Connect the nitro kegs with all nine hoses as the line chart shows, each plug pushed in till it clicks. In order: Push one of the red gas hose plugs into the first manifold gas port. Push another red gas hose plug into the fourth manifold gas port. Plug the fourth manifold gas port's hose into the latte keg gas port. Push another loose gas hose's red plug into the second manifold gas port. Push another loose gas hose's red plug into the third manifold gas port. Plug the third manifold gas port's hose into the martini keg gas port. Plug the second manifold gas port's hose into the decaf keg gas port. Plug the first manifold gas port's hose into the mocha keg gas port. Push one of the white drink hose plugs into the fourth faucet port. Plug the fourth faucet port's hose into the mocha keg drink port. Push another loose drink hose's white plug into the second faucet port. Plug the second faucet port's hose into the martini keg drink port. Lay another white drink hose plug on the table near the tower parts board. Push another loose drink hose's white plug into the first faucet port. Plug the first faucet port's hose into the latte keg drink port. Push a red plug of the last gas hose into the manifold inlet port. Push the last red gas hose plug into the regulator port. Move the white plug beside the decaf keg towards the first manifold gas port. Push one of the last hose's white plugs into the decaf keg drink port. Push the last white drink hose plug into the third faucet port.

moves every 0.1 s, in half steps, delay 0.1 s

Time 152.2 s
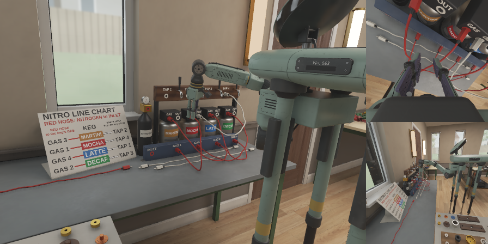C514 R511569554494598517548488587029e605528537

R413508443492442503500e433522520
R416514440492442503500e431526518
R419526438493440500500e430532517
R424538437493440500500e429538515
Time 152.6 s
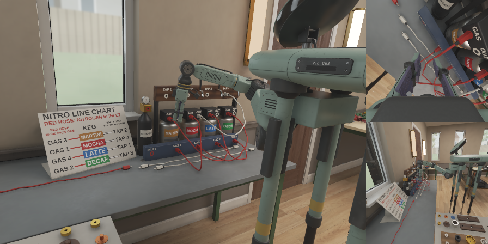C514 R492571541487599507505493600029e590533541

R436560443493444500500e440544512
R447582445494446499500e450552512
R467598452496458501500e467560512
R480606460496468501500e483560510
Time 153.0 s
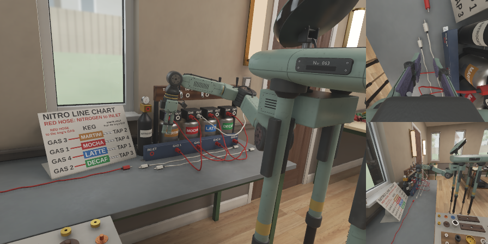C514 R479588527487599496462498592029e574545545

R491604472497476500500
R493598478497482500500
R495586484498488501500
R498572491500494500500e500534503
